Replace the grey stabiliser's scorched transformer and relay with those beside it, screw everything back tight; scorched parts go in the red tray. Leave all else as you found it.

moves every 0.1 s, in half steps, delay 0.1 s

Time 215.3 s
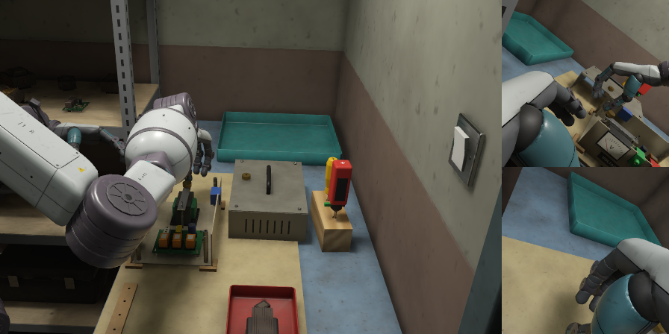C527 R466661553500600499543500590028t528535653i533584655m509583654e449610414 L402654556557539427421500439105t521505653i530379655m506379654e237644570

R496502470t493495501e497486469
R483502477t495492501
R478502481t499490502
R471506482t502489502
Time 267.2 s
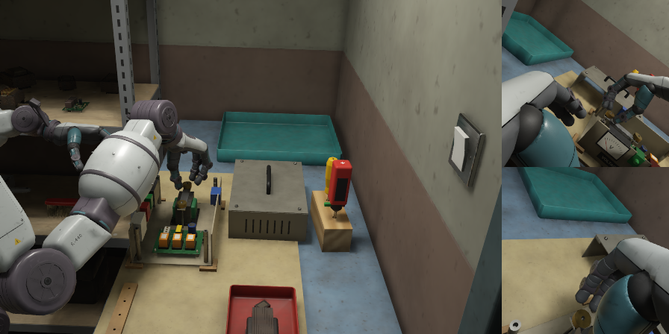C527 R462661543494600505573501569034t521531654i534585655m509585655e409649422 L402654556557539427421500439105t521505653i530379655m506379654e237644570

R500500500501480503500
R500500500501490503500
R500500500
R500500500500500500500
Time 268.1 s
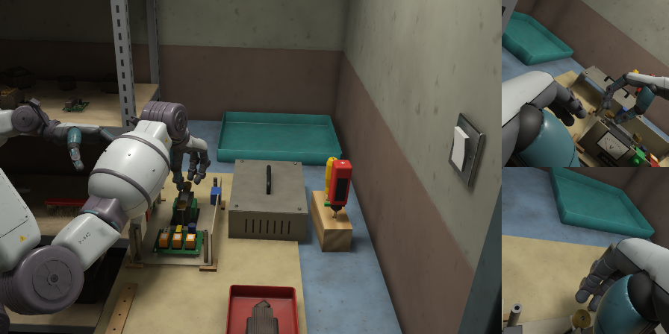C527 R462662543493600504557501582034t521531654i534585655m509585655e413646419 L402654556557539427421500439105t521505653i530379655m506379654e237644570

hold
Rt500501500i500493500m500494500
Ri500493499m500494499
Ri500493499m500494499
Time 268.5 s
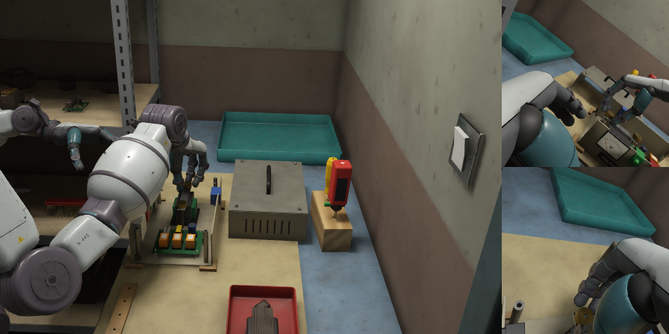C527 R462663543492600504557501582025t522534654i534579655m509579655e413646419 L402654556557539427421500439105t521505653i530379655m506379654e237644570

Rt499500499i500494500m500495500
Rt499506499i499499500m500499500
Rt500519495i498494497m499495497
Rt502532490i497488495m499489494
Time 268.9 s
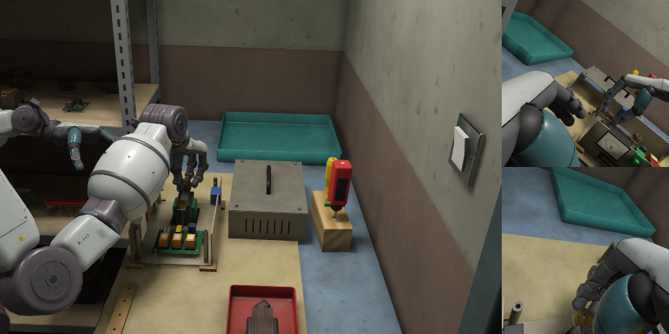C527 R462663543493600504557501582020t522533654i534573655m509574655e413646419 L402654556557539427421500439105t521505653i530379655m506379654e237644570

Rt503540484i497482492m499483491
Rt501536485m499483492
R503498499501504498500t500536485i497481493m499482492
R500498500500524500500
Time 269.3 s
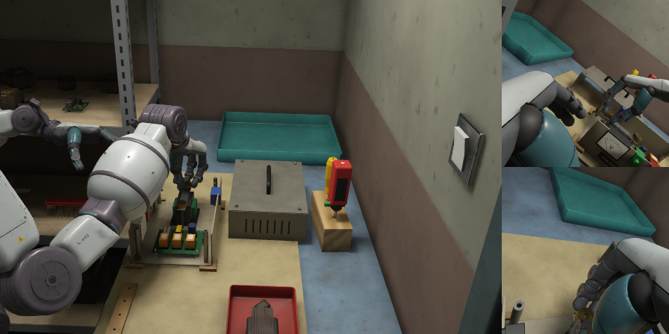C527 R462663543492600504557501582013t525540653i534572654m509574654e413646419 L402654556557539427421500439105t521505653i530379655m506379654e237644570

R500500500500548500500i496482493
R500500500500558500500t500533486i496484493m498484492
R501500498498560499500t503534486m498483492
R502500496498562499500t506536485i496484493m497481490
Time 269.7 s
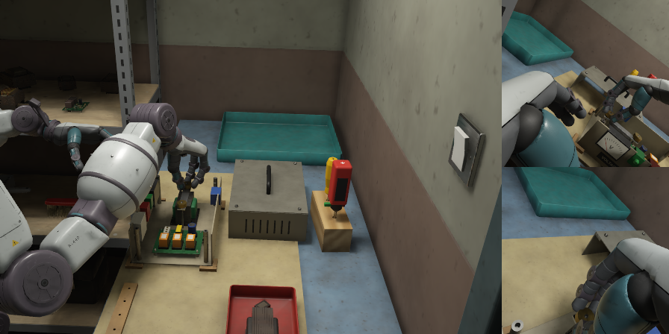C527 R462663543493600506575501567012t521540653i534570654m510574654e405651425 L402654556557539427421500439105t521505653i530379655m506379654e237644570

R504500497498558499500m498480490
R502500496498542499500t509536485
R502500496498526499500
R505500496498516499500
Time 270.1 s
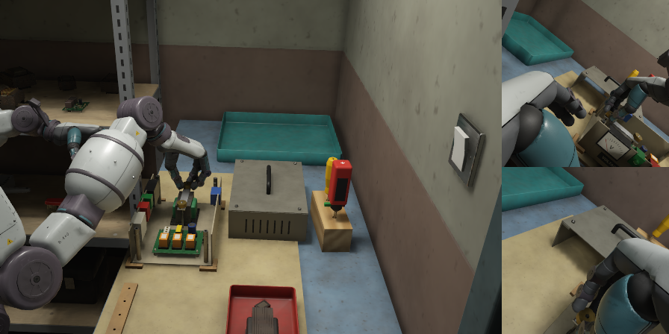C527 R461663544497600508596501528012t517540652i534569654m510575654e396657436 L402654556557539427421500439105t521505653i530379655m506379654e237644570

R505500496500514500500e498502512
R503500495500516500500t511536485m497479489
R503500495498516499500
R503500495498520499500
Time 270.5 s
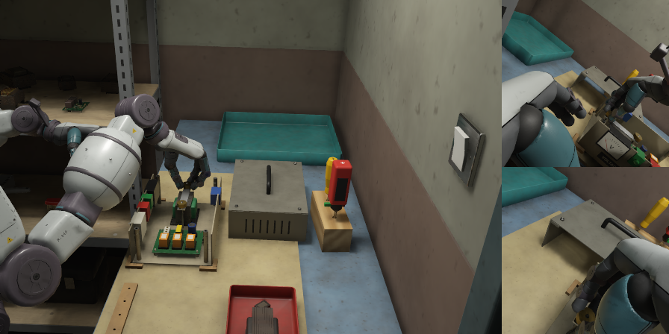C527 R461663544498600508599501517012t517540652i534569654m510576654e394658439 L402654556557539427421500439105t521505653i530379655m506379654e237644570

R503500495500526500500
R503500495499520502500t512536485
R503500495499512502500
R503500495500508500500
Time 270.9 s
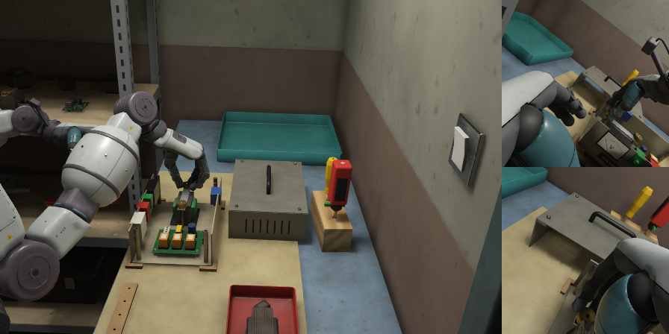C527 R461663544499600508600501503012t518540652i534569654m509576654e392659444 L402654556557539427421500439105t521505653i530379655m506379654e237644570

R503500495498508499500
R503500495498508499500
R503500495500508500500t513536484m498478489
hold
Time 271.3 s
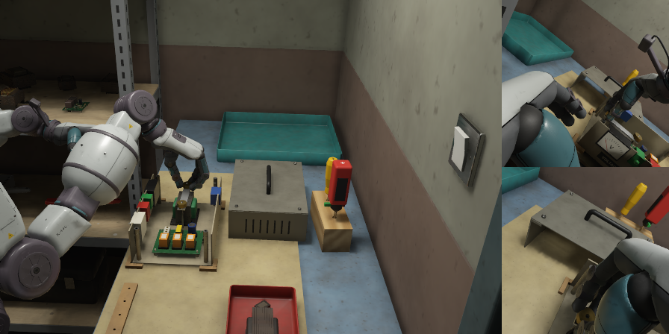C527 R462663544499600508600501499012t518540652i534569654m509576654e391659446 L402654556557539427421500439105t521505653i530379655m506379654e237644570

hold
R502500492t504533486
hold
R499500497500500500500t500532487
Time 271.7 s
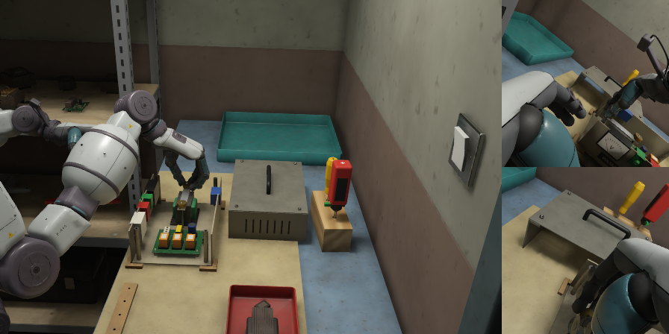C527 R462663544500600509600501496008t528543652i534567653m509575654e391660447 L402654556557539427421500439105t521505653i530379655m506379654e237644570

hold
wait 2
R500500500500500500500t499531486i497487494m499478489
hold
hold
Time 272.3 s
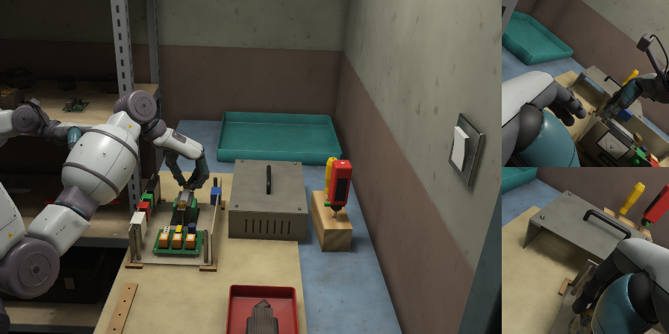C527 R462663544500600509600500497008t528543652i533567653m509575654e391660447 L402654556557539427421500439105t521505653i530379655m506379654e237644570

Rt498532487i497488495
Rt498530488i497489495m497479490
R499500497499494502500t499515495i499495498m498490496
R499500493499482502500t500501500i500499500m500499500
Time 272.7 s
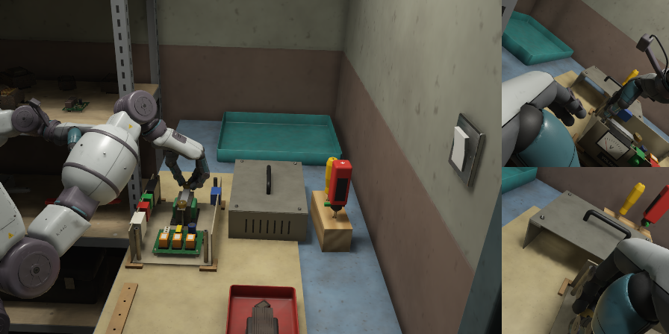C527 R462663544500600508600500498009t528542652i533567653m511575654e391660447 L402654556557539427421500439105t521505653i530379655m506379654e237644570

R500500491500478500500t500499500i500501500m499500500
R501500494500482500500m501500500
R500498496500490500500i499500499m500501499
Rt498499499i499500499m500501499
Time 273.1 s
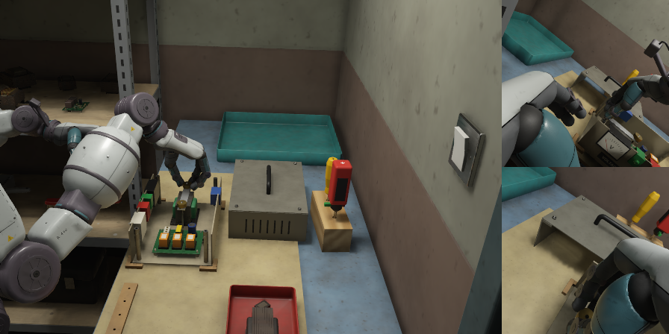C527 R462663544498600508599501511013t529540653i534570654m511576654e393659442 L402654556557539427421500439105t521505653i530379655m506379654e237644570

R500498496500498500500t498495499i499505499m500505499
R500494496t495490500i500513500m499510500
R502492496500490500500t493489501i500515501
R500492500500478500500t495495501i499512501m499504501
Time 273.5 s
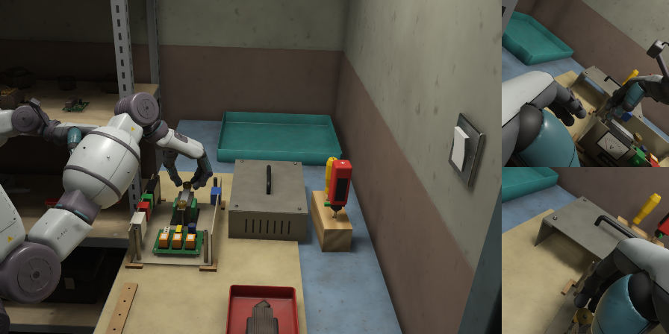C527 R462662543498600508599501513028t526533652i534579653m510584654e393659441 L402654556557539427421500439105t521505653i530379655m506379654e237644570

R500494500500462500500t497500501i500504501
R502496501502450501500i500499500
R502498501502444501500m499499500
R502498501502442501500
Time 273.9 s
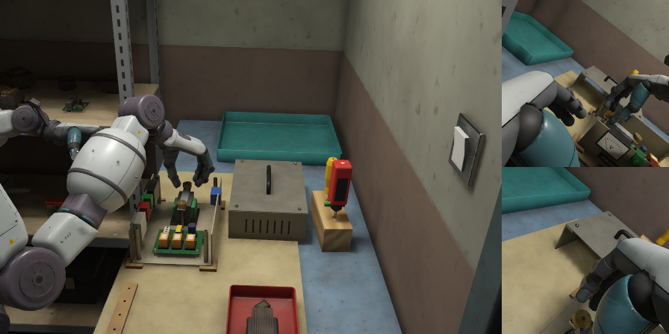C527 R462661543496600506591501542035t522531653i534586654m510585654e399656434 L402654556557539427421500439105t521505653i530379655m506379654e237644570

R501498498502442501500
R503498499502444501500
R502498501502454501500
R502498501502468501500
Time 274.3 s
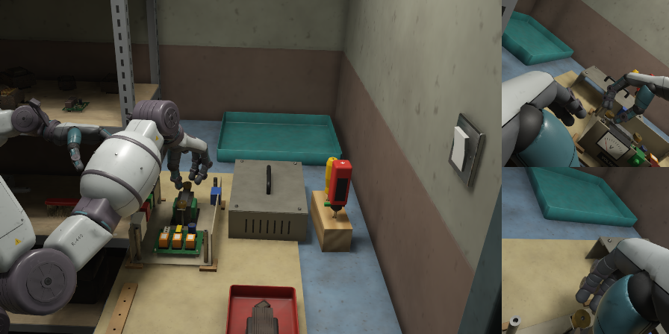C527 R462661543494600504569501572034t522531653i534585654m509585654e409649423 L402654556557539427421500439105t521505653i530379655m506379654e237644570

R500500500501482503500
hold
hold
R500502500
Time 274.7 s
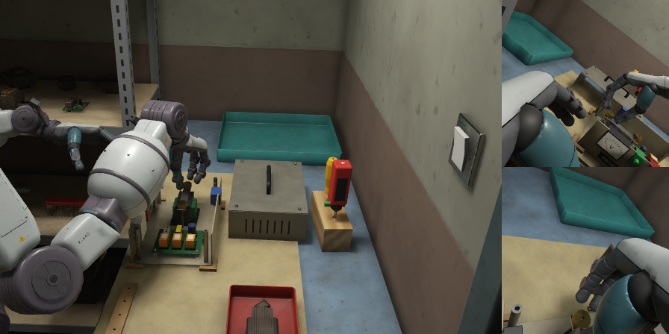C527 R462661543493600503557501582034t522531653i534585654m509585654e413646420 L402654556557539427421500439105t521505653i530379655m506379654e237644570

R500508500
R500512500t500502500m500499500
R500510500t500505500i500496500m500495500
hold
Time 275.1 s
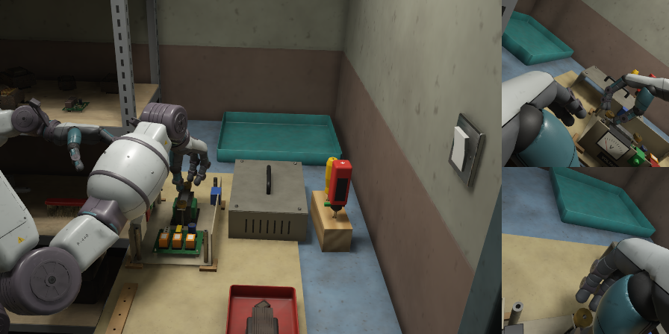C527 R462663543492600504557501582032t522532653i534585654m509585654e412647420 L402654556557539427421500439105t521505653i530379655m506379654e237644570

Rt499500500m500495500
Ri500496500m500495500
Rm500495500
Ri500496500m500495500
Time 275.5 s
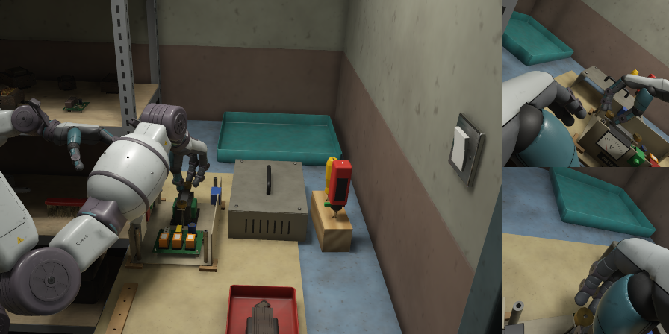C527 R462663543492600504557501582026t522533654i534580654m509578654e412647420 L402654556557539427421500439105t521505653i530379655m506379654e237644570

Ri500496500m500495500
Ri500496500m500495500
Ri500496501m501500500
Ri500496500m500501499
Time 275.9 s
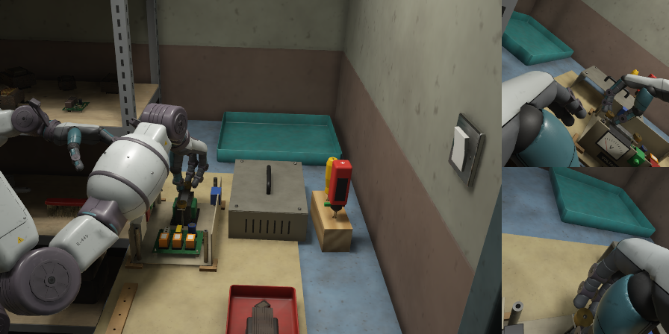C527 R462663543492600504557501582022t522532654i534576654m509574655e412647420 L402654556557539427421500439105t521505653i530379655m506379654e237644570

Rt500504499i499500500m500498499
Rt500513497i499497498m499493498
Rt502525493i498490496m499487495
Rt503536487i497483493m498481491
Rt501536486i497482493m499480490
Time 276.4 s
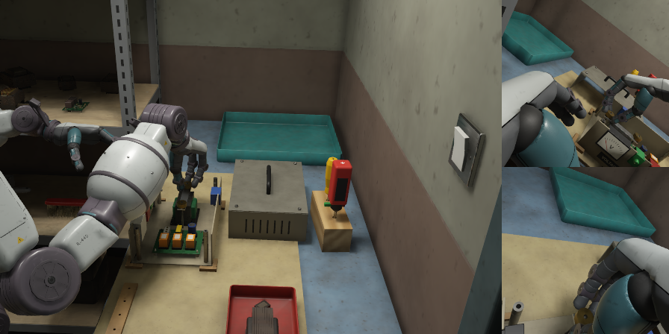C527 R462663543492600504557501582016t524537653i533574654m509573655e412647420 L402654556557539427421500439105t521505653i530379655m506379654e237644570

R501500498501504498500m499480490
R501498498501524498500
R498498499500546500500
R501500498500558500500t500535486
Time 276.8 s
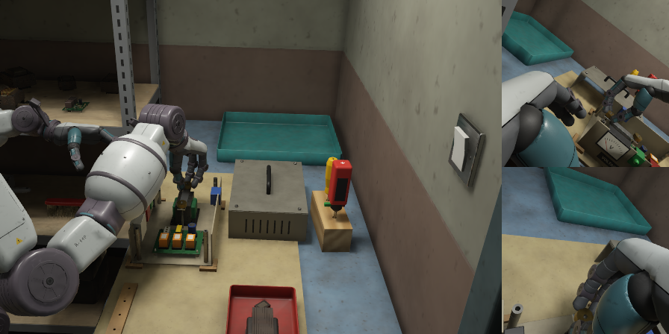C527 R462663543493600505563501578013t524538653i534572654m509572654e410648421 L402654556557539427421500439105t521505653i530379655m506379654e237644570

R502500496500562500500
R501500494500562500500e455528553
R501500494497560501500t505535486i497487495m498477489
R501500494497554501500
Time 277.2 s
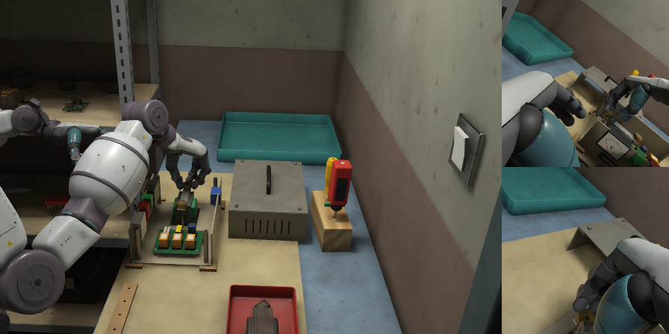C527 R462663544495600508590501544013t518539652i533569653m509575655e399655431 L402654556557539427421500439105t521505653i530379655m506379654e237644570

R500500496498546499500t507532488i498488495m498478489
R499500497498538499500t509533487m496478489
R499500497497532501500t510535486i497487494m494476488
R499500497497526501500t511535486m493476487
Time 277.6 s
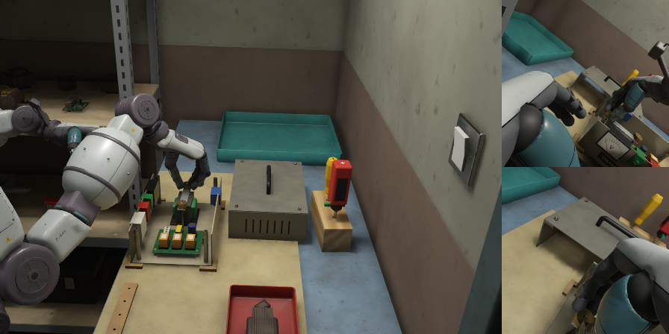C527 R462663543498600509599501513013t516539652i534570653m514574655e392659442 L402654556557539427421500439105t521505653i530379655m506379654e237644570

R499500497500520500500t513534486
R500500496500512500500
R500500496t515534486i497487495m502479489
hold
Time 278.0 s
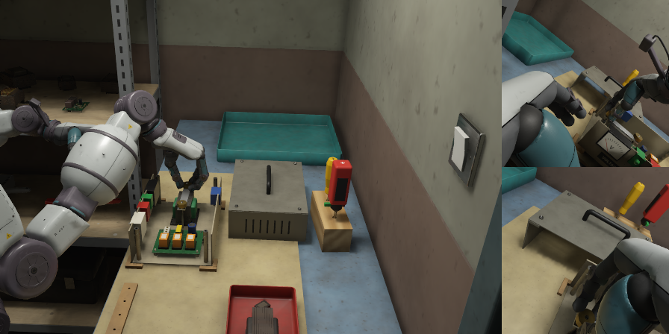C527 R462663544500600509600501497011t514540652i534569653m504573655e389660447 L402654556557539427421500439105t521505653i530379655m506379654e237644570

hold
R501500498500500500500
Rt517535486
R501500498
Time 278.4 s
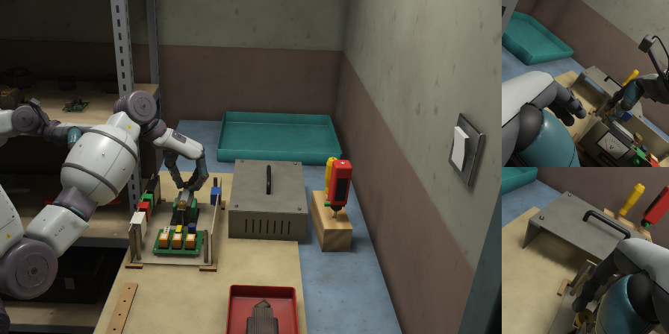C527 R462663544501600509600500498010t514540652i534569653m500572655e390660446 L402654556557539427421500439105t521505653i530379655m506379654e237644570

Ri496486494m507478488
R500500500500500500500
hold
hold
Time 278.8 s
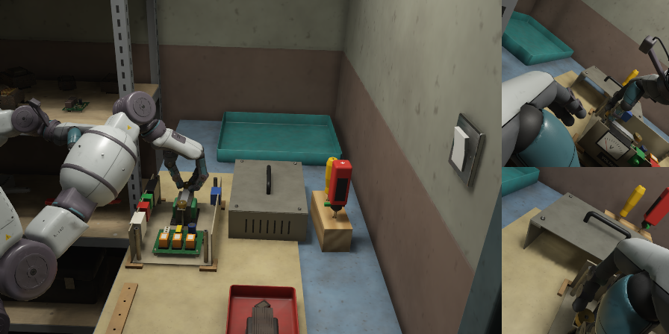C527 R462663544501600509600499500011t515540652i534569653m501572655e390660445 L402654556557539427421500439105t521505653i530379655m506379654e237644570

hold
R503500499497496505500t512525492i497489495m506483491
R502500496497484505500t504507498i499497499m502495498
R503500495501482503500t500499500i501500500m499501500
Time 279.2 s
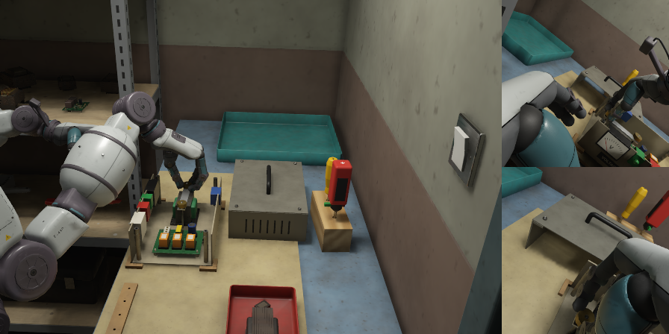C527 R462663544500600508600500503011t515540652i533570654m502572655e391660445 L402654556557539427421500439105t521505653i530379655m506379654e237644570

R502500496502488501500i500500499
Rt499500500i499500500m498503501
R501498498499498502500t499500500i499501500m498503501
Rt501498500i499505500m500505500
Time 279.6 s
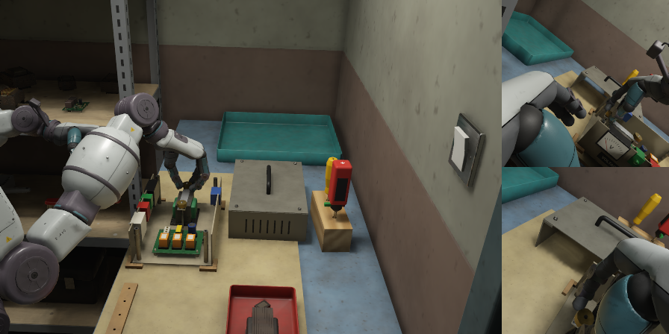C527 R462663543498600508599501512015t516537652i534572654m501573655e392659442 L402654556557539427421500439105t521505653i530379655m506379654e237644570

R501494498t502499500m502504500
R499480497496500498500t504495500i500509500m502506500
R498466492492502498500t504493501i500511501m504508500
R493462462492506498500t503495501i500508501m505507500
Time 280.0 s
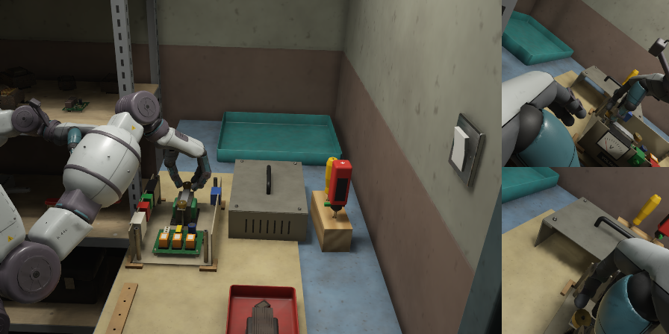C527 R462661543498600507599501513021t517536652i533577654m502577655e393659443 L402654556557539427421500439105t521505653i530379655m506379654e237644570

R489464428494510499500t502498501
R487462404496514500500m503502499e495498447
R487462399496514500500t501500500m502501499e497496443
R491470417496512500500t501500500e497496455
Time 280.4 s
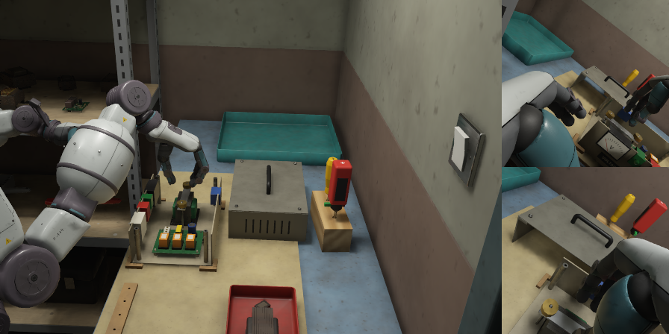C527 R460652529500600503600500506034t520531653i533586655m507585655e394658437 L402654556557539427421500439105t521505653i530379655m506379654e237644570

R497482443495510502500
R505488471
R511496488
R509500496
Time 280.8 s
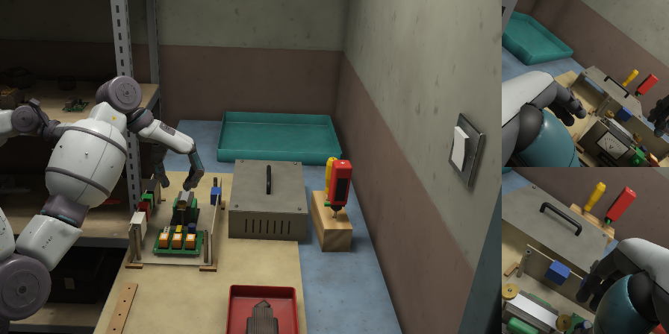C527 R459647516500600500600500499035t521531653i533586655m509585654e393657430 L402654556557539427421500439105t521505653i530379655m506379654e237644570

R504500497500500500500
hold
hold
R499504511500488500500t500501500i500499500
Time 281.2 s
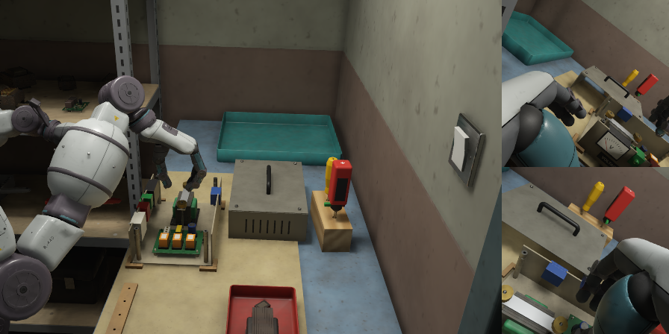C527 R461647515500600500600500499035t521531653i533586655m509585654e394657430 L402654556557539427421500439105t521505653i530379655m506379654e237644570

R500506521500474500500
R502508529500462500500
R504510534500454500500
R502510538501450498500
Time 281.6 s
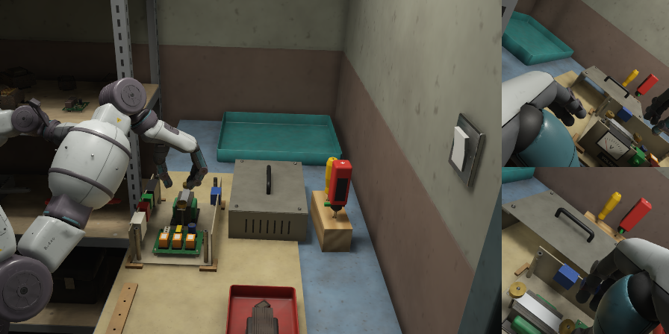C527 R461648519500600500599500516033t521531653i533585655m509585654e396656427 L402654556557539427421500439105t521505653i530379655m506379654e237644570

R501510539503448499500
R501510539502448501500e535478469
R503510540502448501500
R504512539502448501500
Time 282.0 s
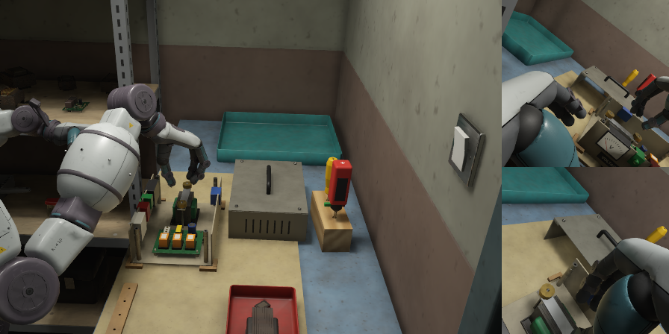C527 R461651528500600499586500552033t521531653i533585655m509585654e402652421 L402654556557539427421500439105t521505653i530379655m506379654e237644570

R504512539502448501500
R503510540504448500500
R501510539504448502500
R502512538502448501500
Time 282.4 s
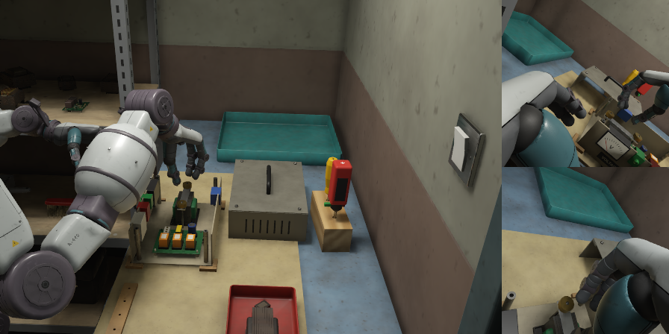C527 R461653536501600499560500580033t521531653i533585655m509585654e411647418 L402654556557539427421500439105t521505653i530379655m506379654e237644570

R504514534502452501500
R502522522502470501500
R500524512502488501500
R498516504
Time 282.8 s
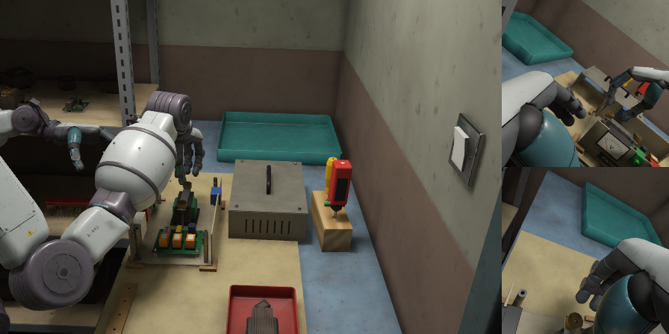C527 R462657543500600499531501595033t521531653i533585655m509585654e419642419 L402654556557539427421500439105t521505653i530379655m506379654e237644570

hold
R500500500
hold
R500502500500498500500
